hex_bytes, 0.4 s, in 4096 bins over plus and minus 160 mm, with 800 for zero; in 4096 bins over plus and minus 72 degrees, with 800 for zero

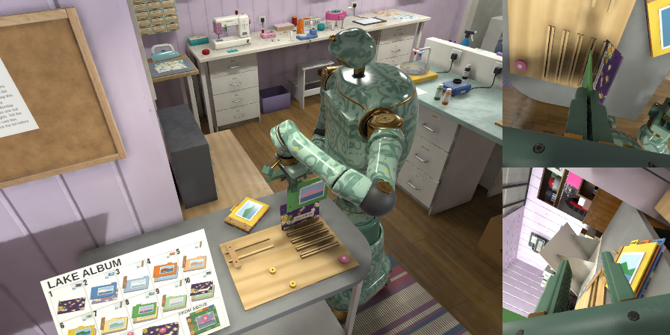R 24 826 1061, -84 -11 -53, -41 76 50, 36. L 91 682 818, 11 99 10, -40 -4 92, 2. Base. Camera 936, -4 59 81, 100 7 0

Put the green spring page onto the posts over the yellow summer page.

8F18037A589B874670AB3898A2176B7998306EBFFF800800800
